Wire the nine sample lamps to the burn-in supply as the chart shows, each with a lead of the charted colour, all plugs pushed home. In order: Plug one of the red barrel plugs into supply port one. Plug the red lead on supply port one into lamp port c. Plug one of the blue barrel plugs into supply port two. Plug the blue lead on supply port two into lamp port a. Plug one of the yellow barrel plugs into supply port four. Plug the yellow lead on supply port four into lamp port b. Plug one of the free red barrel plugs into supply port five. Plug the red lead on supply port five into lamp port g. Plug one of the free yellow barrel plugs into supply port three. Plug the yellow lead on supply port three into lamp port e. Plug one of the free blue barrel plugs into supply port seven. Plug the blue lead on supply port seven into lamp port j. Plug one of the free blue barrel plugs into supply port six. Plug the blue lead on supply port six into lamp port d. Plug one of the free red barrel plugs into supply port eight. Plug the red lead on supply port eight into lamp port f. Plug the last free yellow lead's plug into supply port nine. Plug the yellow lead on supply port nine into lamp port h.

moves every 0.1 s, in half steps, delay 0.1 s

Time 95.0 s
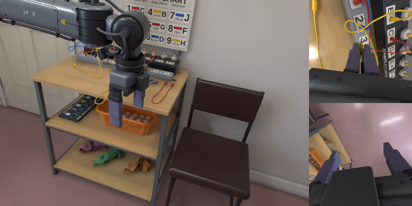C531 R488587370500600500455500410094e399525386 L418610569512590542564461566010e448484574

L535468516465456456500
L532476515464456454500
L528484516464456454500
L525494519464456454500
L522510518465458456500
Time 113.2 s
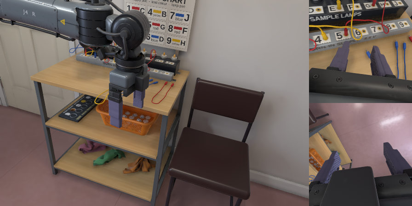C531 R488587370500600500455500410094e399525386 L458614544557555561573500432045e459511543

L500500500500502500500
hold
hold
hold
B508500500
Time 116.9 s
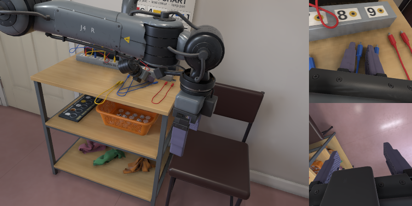C531 R523587349500600500455500410094e434525366 L505639535556557561574500432023e475521520

hold
hold
hold
hold
L498488501501502502500
L497474502503504508500
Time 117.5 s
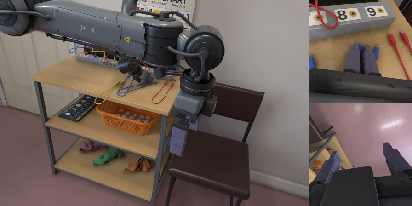C531 R523587349500600500455500410094e434525366 L505639535556557561574500432010e475521520

L495458509507514522500
L488446517513524539500
L486446524516528549500
L484454525513530556500
L483462524510532561500
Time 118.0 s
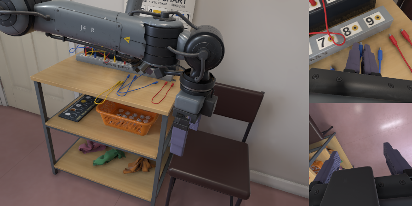C531 R524587350500600500455500410094e435525366 L502627539549565558559525423010e484507535

L485468522505532562500
L489474521503530562500
L489478521500530561500
L490482523497530564500
L490484523494532563500
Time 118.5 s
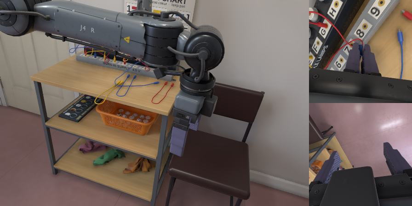C531 R523587349500600500455500410094e434525366 L499619545522583551510551414010e489489548

L493488523493532562500
L495492522491532560500
L496496521489534560500
L498500520487536558500
L498506520486536554500
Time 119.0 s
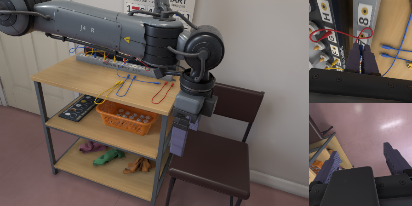C531 R524587349500600500455500410094e434525366 L497616551486589544456535417010e495484547

L498514517486534550500
L498524517488526540500
L498532514493518526500
L498532507496510511500
L498524504
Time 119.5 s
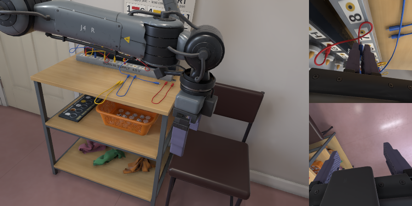C531 R524587349500600500455500410094e434525366 L496621556462582542427502432010e498495538

L500512503500502500500
hold
hold
hold
hold
hold
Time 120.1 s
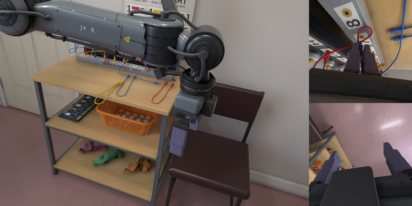C531 R523587349500600500455500410094e434525366 L496624556462582543425500433010e498498535

L495504491500500503500
L492510483498500504500
L494514482
L499514488
L513508494
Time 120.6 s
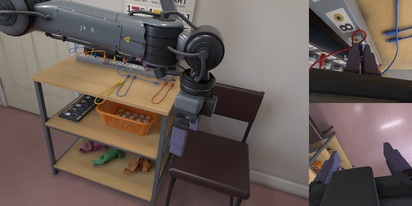C531 R523587349500600500455500410094e434525366 L495626553461582542426498433010e498500533

L529502505
L526500520
L513500533
L490500533
L473500524
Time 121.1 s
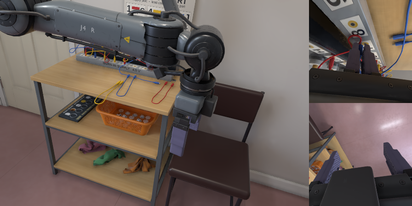C531 R524587349500600500455500410094e434525366 L500627557460582542426498433010e499502530

L467500503
L471500482
L490500475
L508500478
L515500490
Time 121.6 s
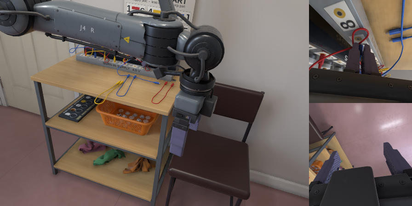C531 R523587349500600500455500410094e434525366 L493627556461582542425499433010e497500533

L512500503
L508500507
L504502505
L501506502
L500508500
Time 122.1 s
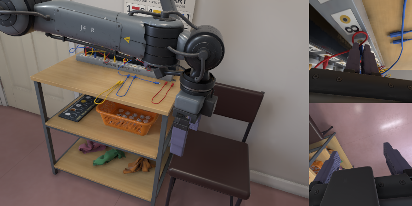C531 R524587349500600500455500410094e434525366 L496627556461582542426498433011e498501532

hold
hold
L502510496499500498500
L502518493498500497500
L504520492
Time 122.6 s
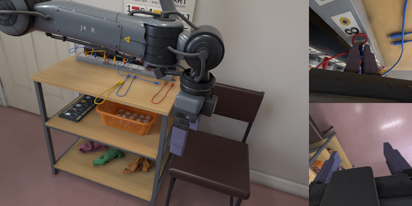C531 R524587350500600500455500410094e434525366 L496629556460581542426498433010e498503530

L504520492
hold
hold
L502506496498500497500
L502502499500500500512
hold
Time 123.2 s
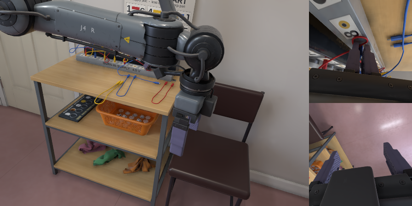C531 R523587350500600500455500410094e434525366 L496630556460581542426499433010e498504528

hold
hold
L499500498
hold
L500498500
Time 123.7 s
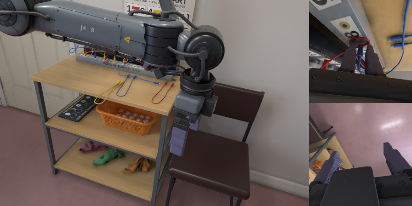C531 R524587349500600500455500410094e434525366 L496630556460581543426498433022e498504528

L506486495
L510472487499498498500
L517458479494496489500
L518452471488492479500
L514456469480486465500
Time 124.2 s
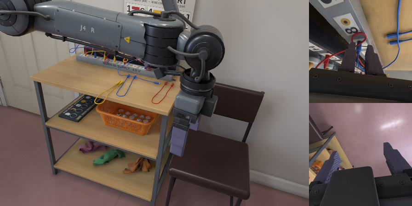C531 R524587349500600500455500410094e434525366 L499624553463584540427500432022e499497535

L510468464473480453500
L506480465469478448500
L504490466468480446500
L502500470469480448500
L499506473470480449523
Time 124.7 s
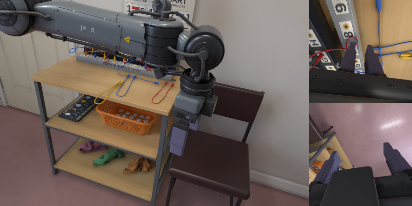C531 R524587349500600500455500410094e435525366 L501617544498599514441510420022e493475553

L497510474469480448500
L499514476468478446500
L499522476468478444500
L499526473470478442500
L494528477473482450500
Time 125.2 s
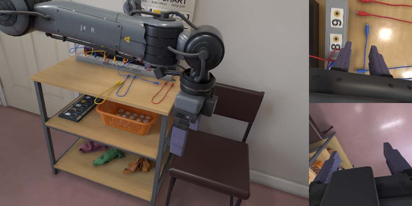C531 R524587350500600500455500410094e435525366 L502620536545589489464507407045e481484554

L496526482479486460500
L500520490489492476500
L498516494496496488500
L500508500
hold
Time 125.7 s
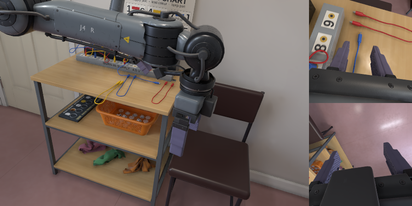C531 R523587349500600500455500410094e434525366 L501626532570569482475500403045e463505544

hold
hold
L515508496499496498477
L531516491499490496500
L544528488499484496500
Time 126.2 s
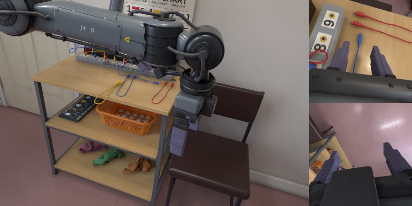C531 R523587349500600500455500410094e434525366 L502627532571568483477500403045e462506543

L545540490499478496500
L536544494499484496500
L523540497
L513526500502498499500
L506516501
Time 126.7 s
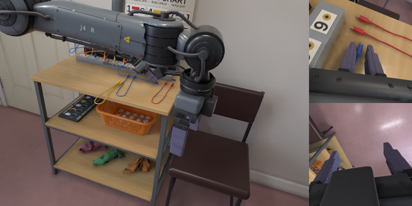C531 R523587349500600500455500410094e434525366 L512637529575565492489500401022e460518530

hold
hold
hold
L500500500500500500477
hold
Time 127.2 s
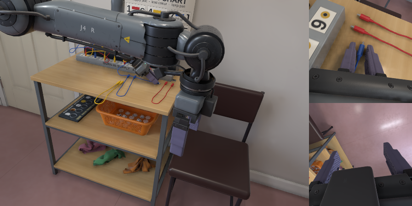C531 R523587349500600500455500410094e434525366 L513639529576565493490500400022e459520526

hold
hold
hold
hold
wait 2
L500492500
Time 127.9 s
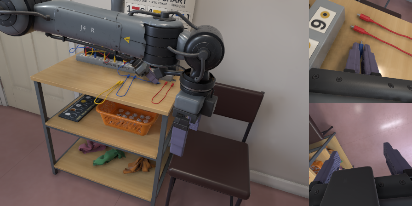C531 R523587349500600500455500410094e434525366 L513639529576565493490500400010e459520526

L500482500
L501462504502502503500
L502444503505506506500
L506428511510512513500
L508422514518516519500
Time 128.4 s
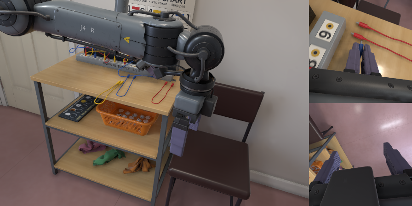C531 R523587349500600500455500410094e434525366 L513629530573568493487503401010e464511538

L515418522525524526500
L517418528530530535500
L521424537535534541500
L523434543539538543500
L525444544540540545500
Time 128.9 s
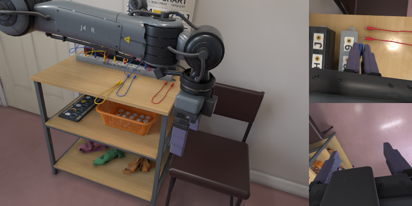C531 R524587349500600500455500410094e434525366 L517607538548588500458523412010e486476556

L526454549542538546500
L528464552543538545500
L529474553543538545500
L531482552543536545500
L532490554543536545500
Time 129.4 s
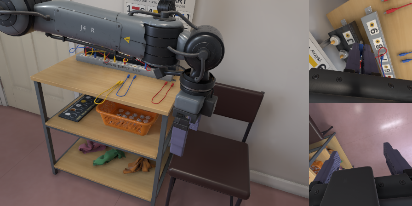C531 R524587349500600500455500410094e434525366 L524597550517596523423528442010e494459556

L531504552543538545500
L530520551543536545500
L525544544538532539500
L521564537530526532500
L513572523519516518500
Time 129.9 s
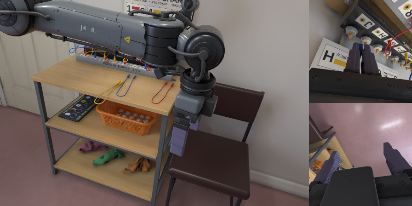C531 R524587349500600500455500410094e434525366 L532602565493580560402504483010e500482546

L507568509
L502550506
L501532502500500500500
L500516500
hold
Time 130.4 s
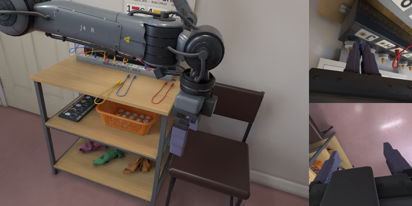C531 R523587349500600500455500410094e434525366 L534616567492576565401500488010e502498532

L500500500
hold
hold
hold
hold
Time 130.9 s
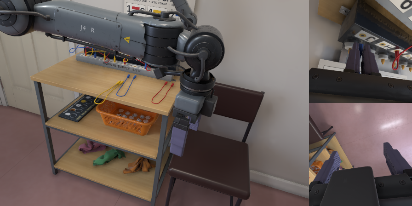C531 R523587349500600500455500410094e434525366 L534616567492576565401500488010e502498531

hold
hold
hold
L498508501
L498514501503500500500
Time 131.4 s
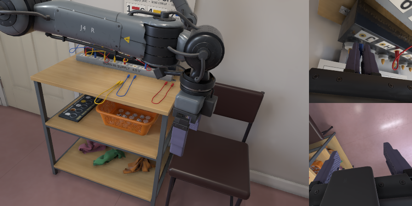C531 R524587349500600500455500410094e434525366 L534616567492576565401500488010e502498531

L499514498
L500512497
L501510502
L500512500
L501516494497500500500
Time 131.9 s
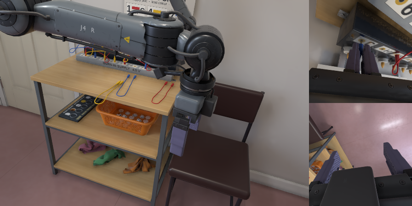C531 R524587349500600500455500410094e434525366 L534620568492575566401500487011e501502528

L498518491494500499500
L498520491
L500522490
hold
L498514491
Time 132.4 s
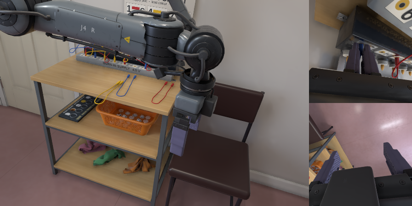C531 R524587350500600500455500410094e434525366 L534622567491575566401500487011e502504525

hold
hold
hold
L499508496497500500500
L500502500499500498513
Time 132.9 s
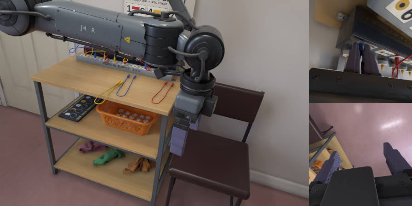C531 R524587350500600500455500410094e434525366 L534622567491575566401500487010e502504525

hold
L500502500498500501500
hold
hold
hold
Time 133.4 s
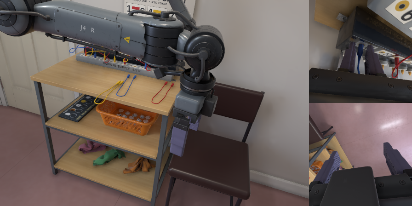C531 R524587349500600500455500410094e434525366 L534622567491575566401499487023e502504524

L500498500
L501486494
L500474490500500497500
L492456483498494491500
L483442472495488484500
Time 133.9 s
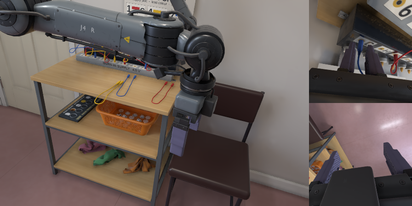C531 R524587349500600500455500410094e434525366 L533618565492575566401501486023e502501528

L474440470492478468500
L461448467490466455500
L451458467488458449500
L450468468485456446500
L447476468485454446500
